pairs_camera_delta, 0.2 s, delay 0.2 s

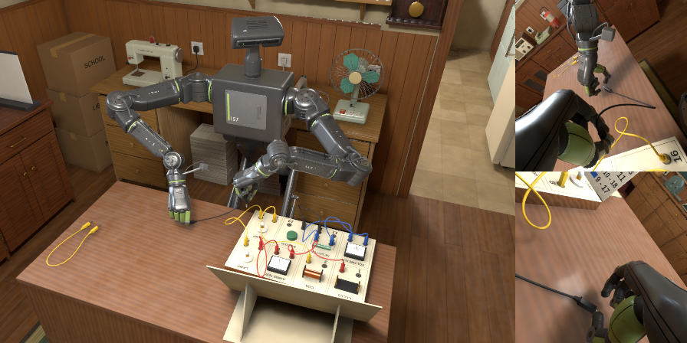R -260 179 1518, -2 81 58, 23 57 -79, 12, tips 18 27 107, 18 66 108, 6 43 74, -10 40 66, -21 39 59. L -39 86 1414, -1 81 58, 98 11 -13, 0, tips 13 -36 123, 18 -56 126, 6 -45 63, -10 -42 56, -22 -42 51. Base. Camera 1827, 1 -82 -58

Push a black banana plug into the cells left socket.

R: position x=+3 y=+19 z=+16 rotation rx=+0.0 ry=-0.4 rz=-0.2 grip=-7 thumb thumb_x=-1 thumb_y=+5 thumb_z=+0 index index_x=+1 index_y=-6 index_z=+0 middle middle_x=+0 middle_y=+0 middle_z=-1 ring ring_x=+0 ring_y=+0 ring_z=-1 little little_x=+0 little_y=+0 little_z=+0 | L: position x=+0 y=+0 z=+0 grip=+1 thumb thumb_x=+5 thumb_y=-21 thumb_z=-8 index index_x=+2 index_y=+22 index_z=-10 middle middle_x=+0 middle_y=+0 middle_z=+0 ring ring_x=+0 ring_y=+0 ring_z=+0 little little_x=+1 little_y=+0 little_z=+0 | base forward=+0 left=+0 turn_left=+0.0
